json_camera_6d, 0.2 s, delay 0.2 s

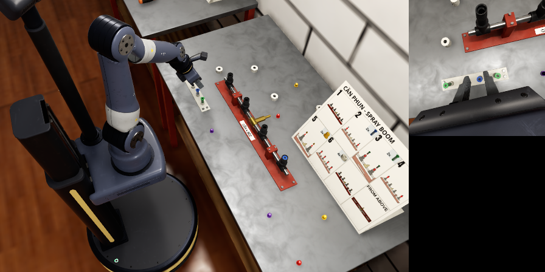R -25 -219 1385, 38 33 87, 47 74 -48, 32. Base. Camera 1130, 0 -54 -84
{"arm": {"position": [-0.025, -0.219, 1.385], "rotation": [0.797, -0.592, -0.122, 0.474, 0.737, -0.483], "gripper": 0.032}, "base": [0.000, 0.000, 0.000]}

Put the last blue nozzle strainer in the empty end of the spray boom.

{"arm": {"position": [-0.023, -0.219, 1.385], "rotation": [0.797, -0.592, -0.122, 0.473, 0.737, -0.483], "gripper": 0.032}, "base": [0.000, 0.000, 0.000]}
